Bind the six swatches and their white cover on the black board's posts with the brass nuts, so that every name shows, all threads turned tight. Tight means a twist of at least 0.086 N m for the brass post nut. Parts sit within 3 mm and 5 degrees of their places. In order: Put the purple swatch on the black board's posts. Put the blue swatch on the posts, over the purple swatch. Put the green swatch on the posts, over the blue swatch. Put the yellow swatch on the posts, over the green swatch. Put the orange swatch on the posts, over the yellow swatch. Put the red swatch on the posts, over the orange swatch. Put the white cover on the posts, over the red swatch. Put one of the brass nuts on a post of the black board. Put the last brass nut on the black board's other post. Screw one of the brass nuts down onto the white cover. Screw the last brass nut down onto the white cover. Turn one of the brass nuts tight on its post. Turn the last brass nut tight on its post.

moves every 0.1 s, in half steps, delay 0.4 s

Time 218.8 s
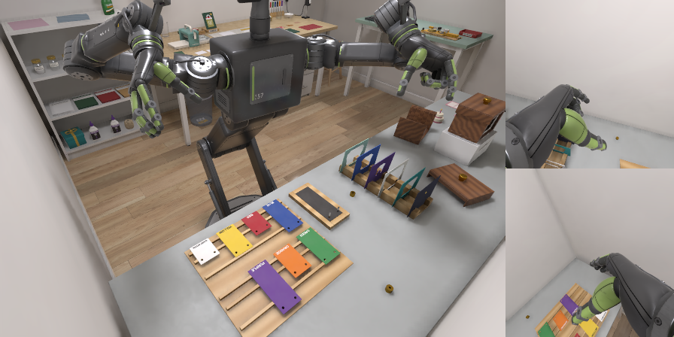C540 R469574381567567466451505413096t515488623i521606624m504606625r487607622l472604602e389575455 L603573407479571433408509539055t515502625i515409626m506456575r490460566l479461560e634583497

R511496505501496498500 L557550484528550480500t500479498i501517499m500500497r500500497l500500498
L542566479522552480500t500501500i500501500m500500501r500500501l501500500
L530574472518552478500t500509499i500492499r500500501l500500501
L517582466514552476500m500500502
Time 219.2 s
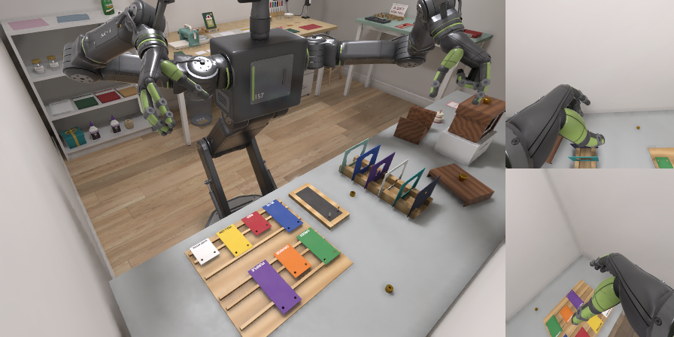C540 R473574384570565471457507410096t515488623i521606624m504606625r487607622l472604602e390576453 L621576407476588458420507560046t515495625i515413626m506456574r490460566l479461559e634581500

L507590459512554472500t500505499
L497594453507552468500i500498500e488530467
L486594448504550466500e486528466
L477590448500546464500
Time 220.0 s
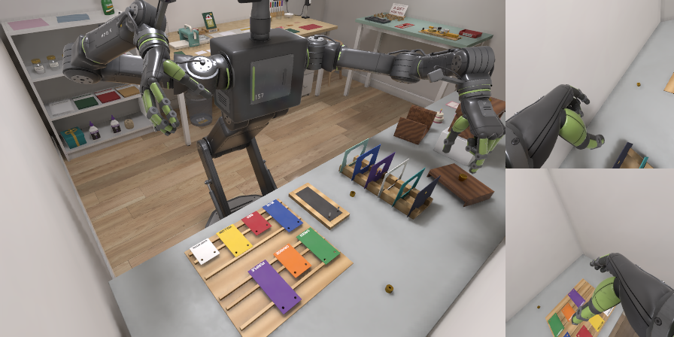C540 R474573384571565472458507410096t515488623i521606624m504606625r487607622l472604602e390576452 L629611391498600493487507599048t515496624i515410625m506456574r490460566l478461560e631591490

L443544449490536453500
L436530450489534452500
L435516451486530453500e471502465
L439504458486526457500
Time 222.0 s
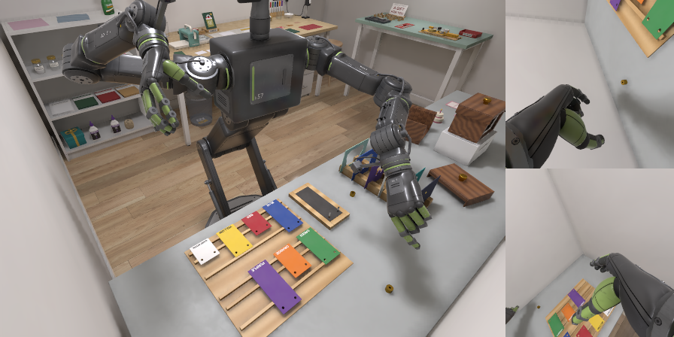C540 R474573384571565472458507410096t515488623i521606624m504606625r487607622l472604602e390576452 L601637361563567460553500585048t515496624i515410625m506456574r490460566l478461560e615604469

B499498497
B494493485
R498498504 B488486468
B481479452
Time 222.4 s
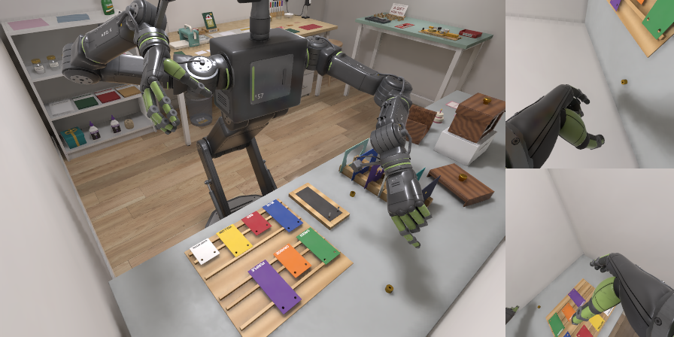C540 R474573384571565472458507410096t515488623i521606624m504606625r487607622l472604602e390576451 L602637362563567460553500585048t515496624i515410625m506456574r490460566l478461560e615604470

B476473441
B472470434
B472469433
B474472437
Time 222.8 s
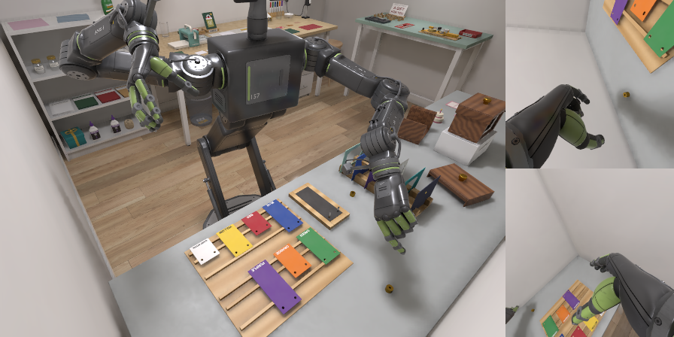C540 R463573387569565468452507413096t515488623i521606624m504606625r487607622l472604602e384576458 L588637357560567457559500581048t515496624i515410625m506456574r490460566l478461560e610604466

B478476445
B484482459
B491489476
hold
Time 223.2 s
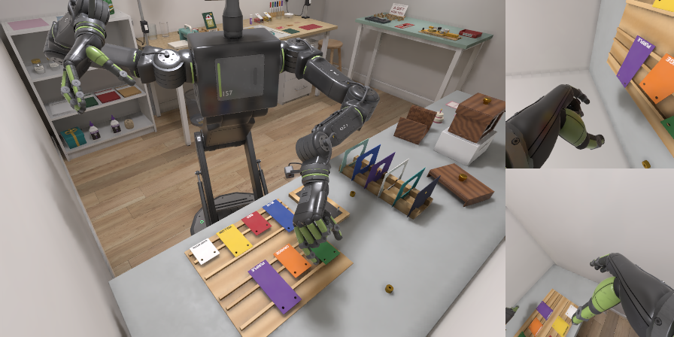C540 R422573403562564455436507423096t515488623i521606624m504606625r487607622l472604602e361576486 L539636349551567446573500568048t515496624i515410625m506456574r490460566l478461560e584604451

hold
R507498495500500500500
hold
hold
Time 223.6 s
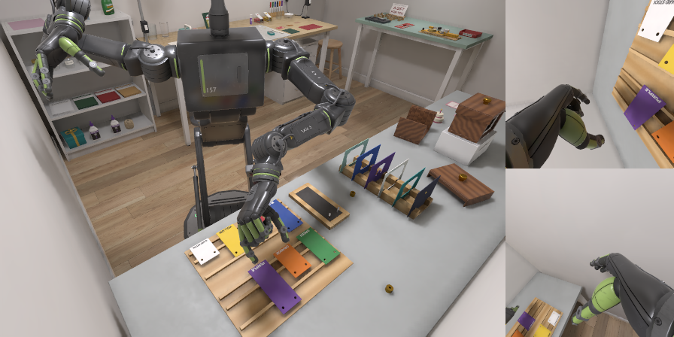C540 R403573415557564448428507431096t515488623i521606624m504606625r487607622l472604602e349576506 L514636348545567441580500560048t515496624i515410625m506456574r490460566l478461560e566604444

hold
hold
hold
hold
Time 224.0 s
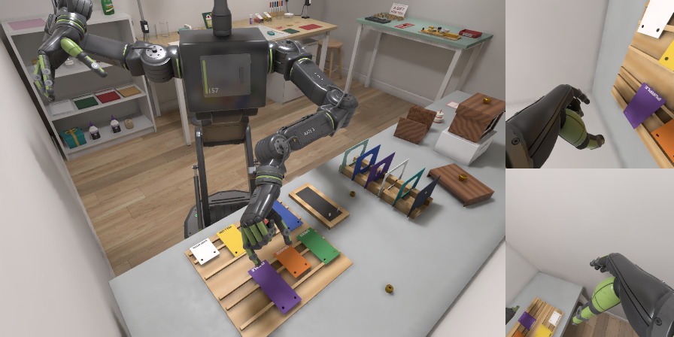C540 R405573413557564449429507430096t515488623i521606624m504606625r487607622l472604602e349576506 L516637347545567441580500560048t515496624i515410625m506456574r490460566l478461560e566604444

L504514502
L505532503
L507556504
L509574505
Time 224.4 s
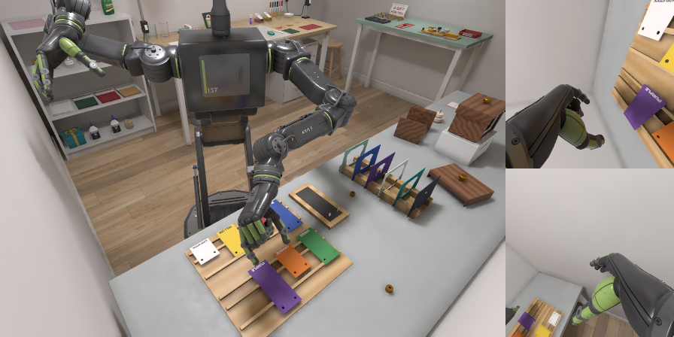C540 R404573414557564448429507430096t515488623i521606624m504606625r487607622l472604602e349576506 L515637348545567441580500560048t515496624i515410625m506456574r490460566l478461560e566604444

L507584504
L503580504
L501564503
L501542503
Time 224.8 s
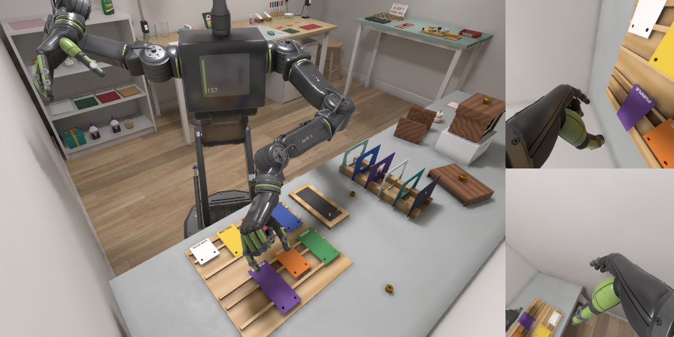C540 R404573414557564448429507430096t515488623i521606624m504606625r487607622l472604602e349576506 L516646348545567441580500561048t515496624i515410625m506456574r490460566l478461560e566608445

L501520503
L501506503500498500500
hold
hold
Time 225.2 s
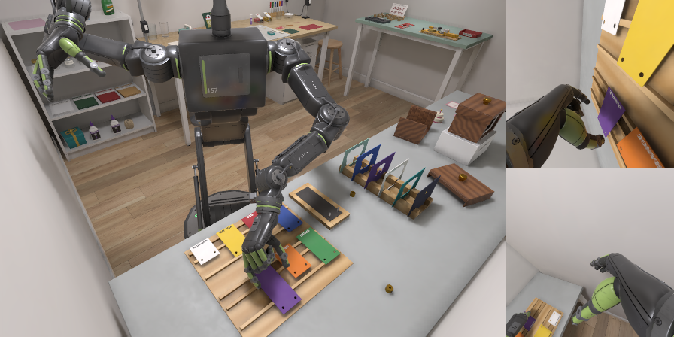C540 R404573413557564448429507430096t515488623i521606624m504606625r487607622l472604602e349576506 L517662348545567441580500561048t515496624i515410625m506456574r490460566l478461560e564617447

hold
L504508500
L507516499
L506514501
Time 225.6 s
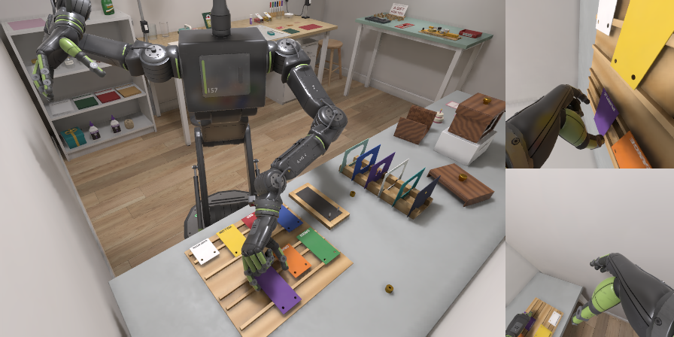C540 R404573414557564448429507430096t515488623i521606624m504606625r487607622l472604602e349576506 L516664348546567441579500561048t515496624i515410625m506456574r490460566l478461560e563619447

hold
hold
hold
hold
L503508499t500494500i500505500
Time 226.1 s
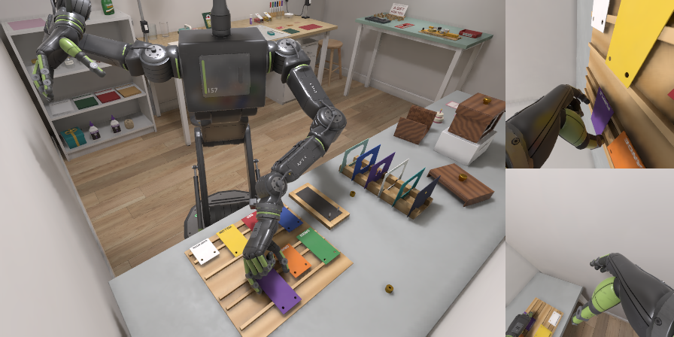C540 R404573413557564448429507430096t515488623i521606624m504606625r487607622l472604602e349576506 L517666347546567441579500561048t515496624i515410625m506456574r490460566l478461560e562620447

L504518497
L503518499t500494500i500505500e494504499
L500510500t500495500i500505500e496502500
Lt500495500i500505500e496498498
L501500503i500505500
Lt500499500i500502500
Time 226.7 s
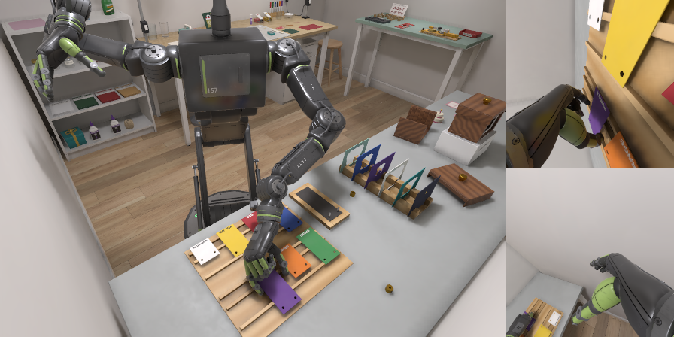C540 R404573414557564448429507430096t515488623i521606624m504606625r487607622l472604602e349576506 L518669347546567442579500561042t515492624i515414625m506456574r490460566l478461560e562621447

Lt500499500i500503500m500500498r500500499l501500499
Lt500498500m500500497r500500498l501500498
Lm500500497r500500497
Lt501497500i501503500l500500498
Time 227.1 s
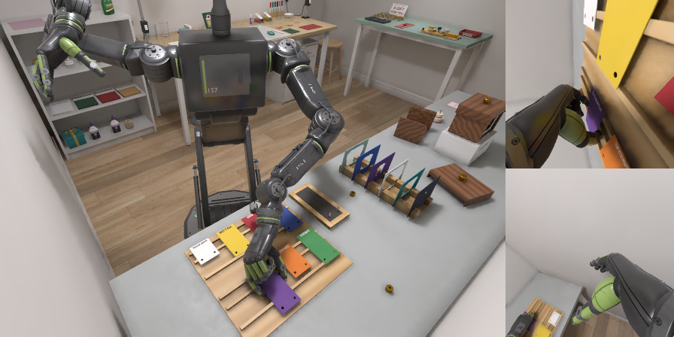C540 R404573414557564448429507430096t515488623i521606624m504606625r487607622l472604602e349576506 L517670347546567441579500561036t515488624i515418625m506456574r490460566l478461560e561621447

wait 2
L501482503498500499500
L504464506
L513446522496500498500
L527442545495500497500
L543460571
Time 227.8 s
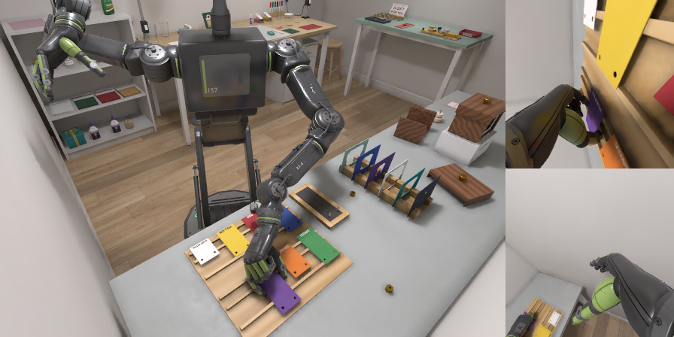C540 R404573414557564448429507430096t515488623i521606624m504606625r487607622l472604602e349576506 L518670347546567441579500561036t515488624i515418625m506456571r490460563l479461557e561621447

L554482588498500499500
L559496595
L558500597e578496567
L557500596504498502500
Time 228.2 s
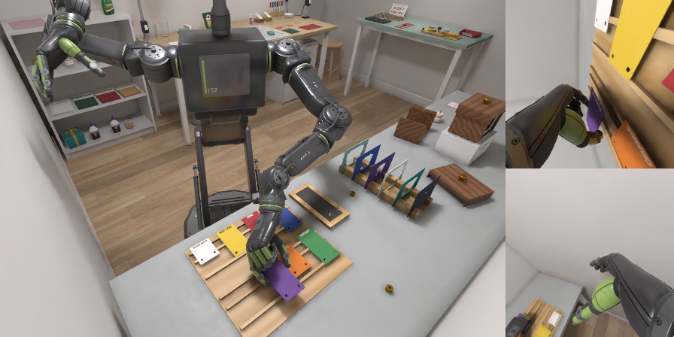C540 R404573413557564449429507430096t515488623i521606624m504606625r487607622l472604602e349576506 L520661351546565440579500561036t515488624i515418625m506456571r490460563l479461557e569618449

L557500596507498504500
L558500597509500505500
L560500598510500507500
L561498596510500507500
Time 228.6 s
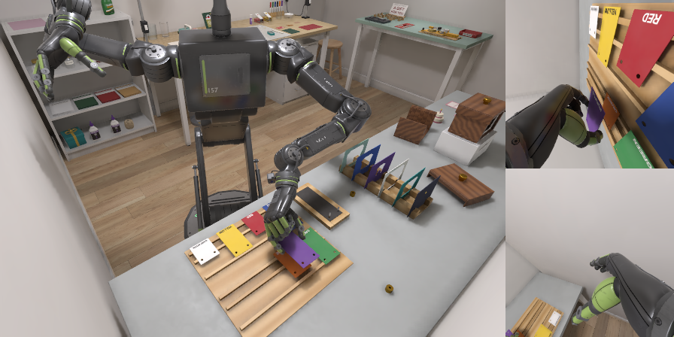C540 R404573414557564449429507430096t515488623i521606624m504606625r487607622l472604602e349576506 L532659371547564439579501561036t515488624i515418625m506456571r490460563l479461557e587618462

L559500595512498508500
L557500592510498507500
L551502584508500506500
L535510558
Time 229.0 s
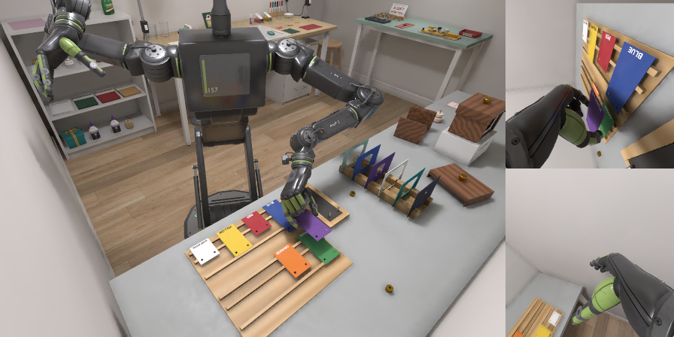C540 R404573414557564449429507430096t515488623i521606624m504606625r487607622l472604602e349576507 L544659391545568442579500561036t515488624i515418625m506456571r490460563l479461557e601615480

R500498500 L520516531504500502500
L508512511
hold
L501502498
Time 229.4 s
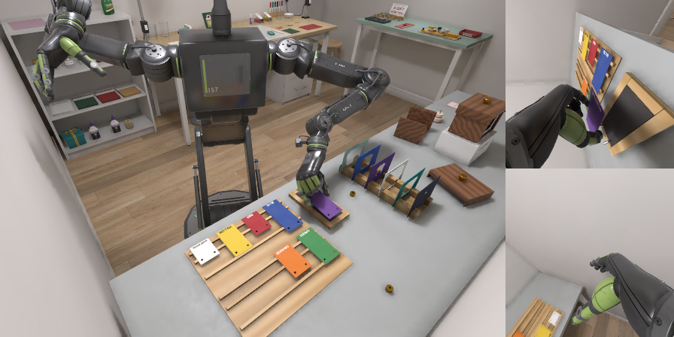C540 R404573414557564448429507430096t515488623i521606624m504606625r487607622l472604602e349576507 L555659411541574447579500561036t515488624i515418625m506456571r490460563l479461557e610608500

hold
hold
hold
hold
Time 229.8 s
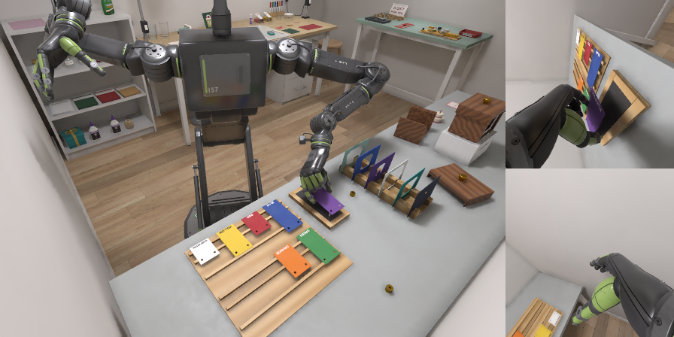C540 R404573414557564448429507430096t515488623i521606624m504606625r487607622l472604602e349576507 L558661415541575448579500561036t515488624i515418625m506456571r490460563l479461557e611606504

hold
L499500497
hold
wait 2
L499502502
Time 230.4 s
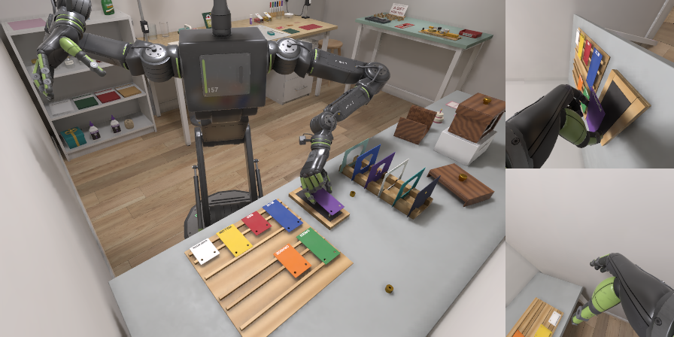C540 R404573414557564448429507430096t515488623i521606624m504606625r487607622l472604602e349576507 L558661415541575448579500561036t515488624i515418625m506456571r490460563l479461557e611606504

L501506503
L501506503
L502506501
L498504499
L496504498
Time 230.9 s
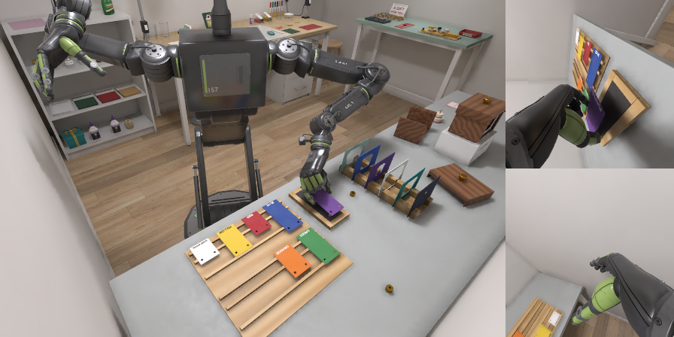C540 R404573414557564448429507430096t515488623i521606624m504606625r487607622l472604602e349576507 L558662415541575448579500561036t515488624i515418625m506456571r490460563l479461557e611607504

L501502498
L503502499
hold
hold
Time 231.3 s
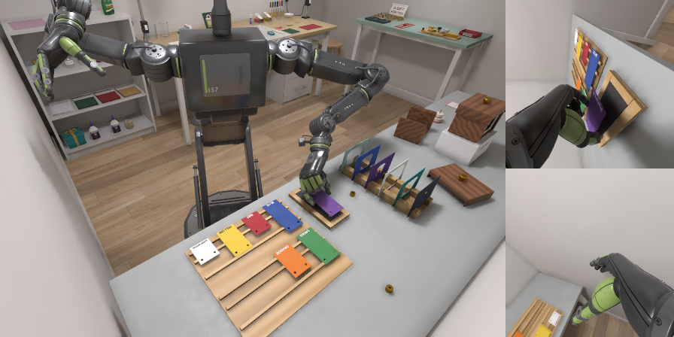C540 R404573414557564448429507430096t515488623i521606624m504606625r487607622l472604602e349576507 L557663415541575448579500561036t515488624i515418625m506456571r490460563l479461557e611607504

hold
hold
hold
L502504501
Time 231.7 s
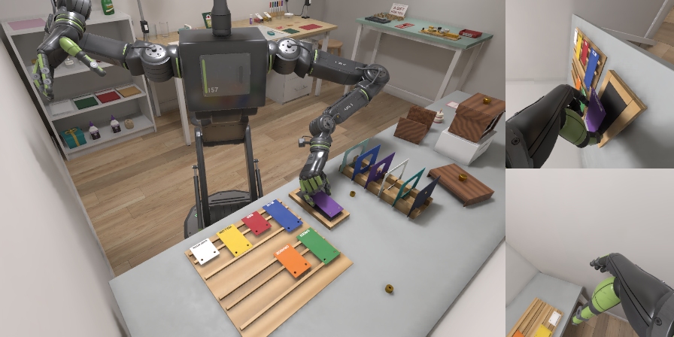C540 R404573414557564448429507430096t515488623i521606624m504606625r487607622l472604602e349576507 L558664415541575448579500561036t515488624i515418625m506456571r490460563l479461557e611608504

L502510501
L500512500
L498512499
L500508500
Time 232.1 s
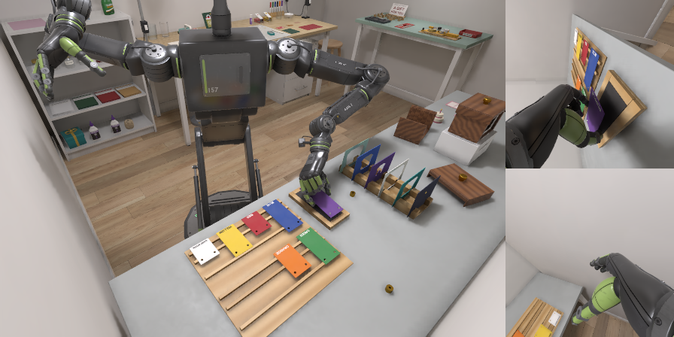C540 R404573414557564448429507430096t515488623i521606624m504606625r487607622l472604602e349576507 L558664415541575448579500561036t515488624i515418625m506456571r490460563l479461557e611608504

L501506503
L502502501
L501500498
hold
